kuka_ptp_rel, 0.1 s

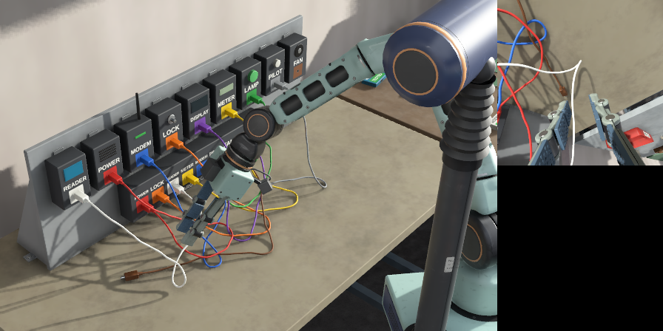R joints -18 33 48 108 -1 22 -46, 264 537 152, -10 56 -82, -98 -19 -1, 32. Torso joints 369. Base. Camera -996 556 1209, 81 -9 -58, -11 -99 0

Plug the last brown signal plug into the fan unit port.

PTP_REL {A1 -1.44, A2 0.77, A3 -0.73, A4 -0.18, A5 -0.47, A6 -0.82, A7 0.38}
GRIP(6.9)
